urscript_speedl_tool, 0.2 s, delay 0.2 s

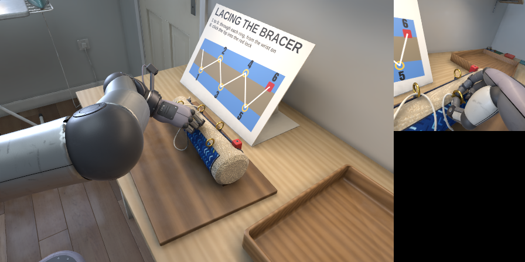R 2 414 530, 49 78 39, 78 -19 -60, 0, tips 14 30 90, 16 46 91, 6 37 56, -8 35 50. Base. Camera 509, 1 63 77, 100 -1 0

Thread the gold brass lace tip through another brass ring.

speedl(in_tool([-0.010, -0.005, -0.003, -0.09, -0.01, -0.08]), a=5)
rq_move(255)
set_thumb([0.000, 0.007, -0.003])
set_index([0.000, 0.000, 0.000])
set_middle([0.000, 0.000, 0.000])
set_ring([0.000, 0.000, 0.005])
set_base([0.000, 0.000, 0.00])
